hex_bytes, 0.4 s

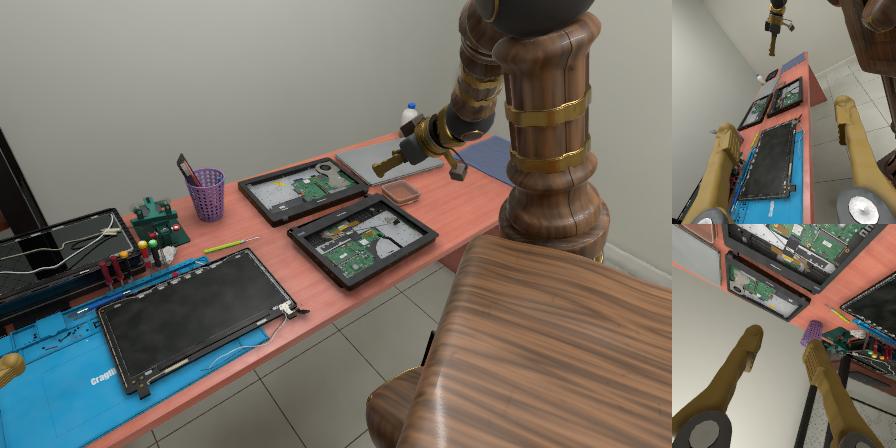R 132 372 688, -41 72 57, -69 17 -71, 45. L -250 377 176, 64 9 77, 71 31 -63, 100. Camera 687, 4 61 79, 100 -6 0

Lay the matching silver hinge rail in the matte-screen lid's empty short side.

7C0564800AE8796A1D8BE8648D667E800800800000
